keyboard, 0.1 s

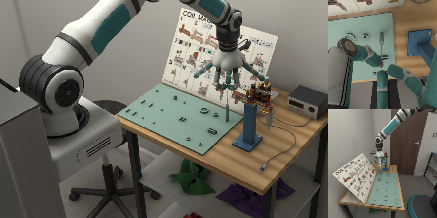R 150 1014 1494, 0 100 0, -19 0 -98, 16, tips 0 -16 132, 113 -36 129, 10 13 133, -9 13 133, -112 -36 130. Base. Camera 1162, -4 59 81, 100 6 0

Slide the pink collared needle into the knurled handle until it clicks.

> f1
